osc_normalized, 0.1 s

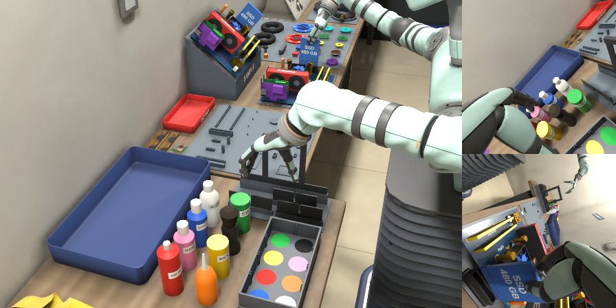R 539 -515 123, 44 12 -89, 2 99 15, 2, tips 14 31 104, 19 45 106, 4 45 105. L 425 406 234, -6 0 -100, -100 -1 6, 81, tips 13 10 103, 18 -89 104, 3 -90 105. Base. Camera 216 1151 841, 30 -76 -58, -94 -34 -4

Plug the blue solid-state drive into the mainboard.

[-0.001, 0.000, -0.005, -0.030, -0.019, 0.034, 1.00, 0.000, 0.000, 0.000, 0.000, 0.000, 0.000, 0.000, 0.000, 0.000, 0.000, 0.000, 0.000, 0.000, 0.000, 0.000, -1.00, 0.000, 0.000, 0.000, 0.000, 0.000, 0.000, 0.000, 0.000, 0.000, 0.000, 0.000, 0.000]
